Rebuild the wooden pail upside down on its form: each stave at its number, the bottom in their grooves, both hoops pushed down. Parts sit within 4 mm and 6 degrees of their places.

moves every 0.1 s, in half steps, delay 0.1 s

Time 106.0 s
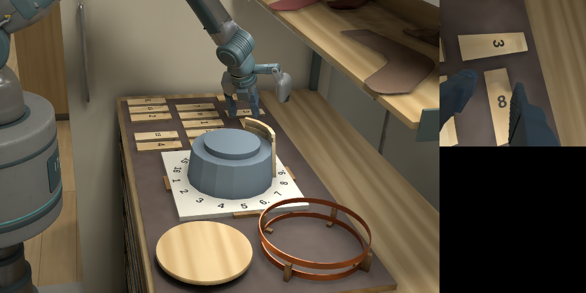C528 R533663614528587541594484470049e454536568

R494490496498538496500
R492492497498540496500
R493494494500540496500
R494494496500538496500
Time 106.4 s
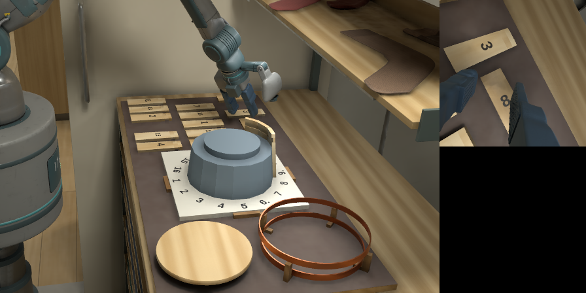C528 R532661614540586531582482445049e450532571

R495496493498536496500
R496496495498534494500
R492498492498534494500
R492498492498536494500
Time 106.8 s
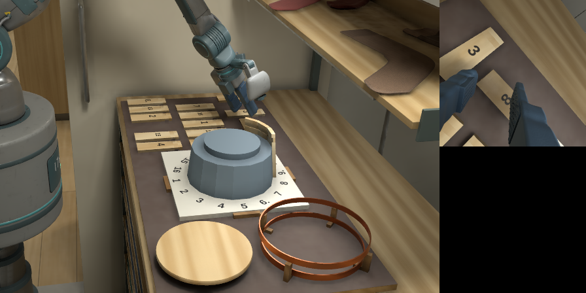C528 R532661613549585520565479427049e447531576

R494498492498538494500
R495498493498540494500
R495498493498540494500
R495498493497538493500
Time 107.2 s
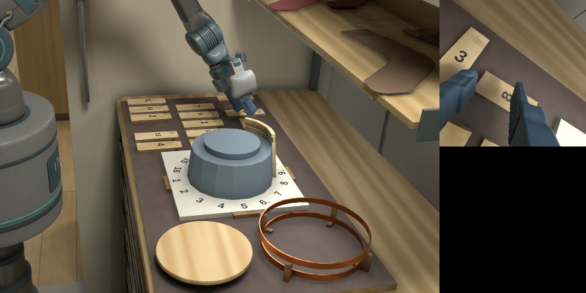C528 R531660612556583504542476412049e444531581

R495498493497538493500
R495498493499538492500
R497496493499540492500
R498496494499540492500
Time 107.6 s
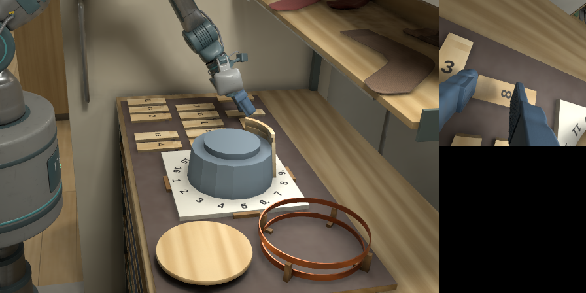C528 R531661612559580488516474405049e443533587

R498498494499538492500
R496498495501538491500
R495496493501538491500
R495496493501538493500
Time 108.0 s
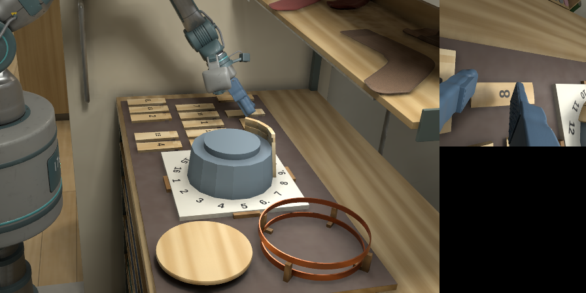C528 R530661611557577471487474404049e443537592

R495496493501538493500
R495498493501540493500
R494498496501540493500
R494498496501538493500
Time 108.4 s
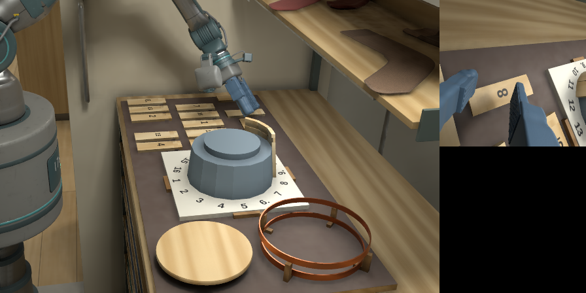C528 R530661610551574457460476411049e444543597

R494498496503538492500
R493498494503538492500
R492498497503540492500
R492500497502538495500
